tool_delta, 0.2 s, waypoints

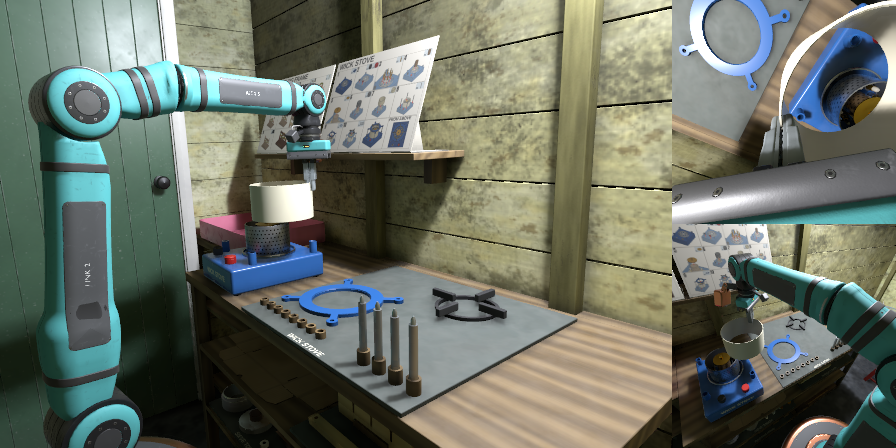R -73 112 1177, 0 100 -1, -98 0 20, 1. Camera 391, -1 18 98, 100 4 0

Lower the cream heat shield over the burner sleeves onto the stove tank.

R460552492499500519499
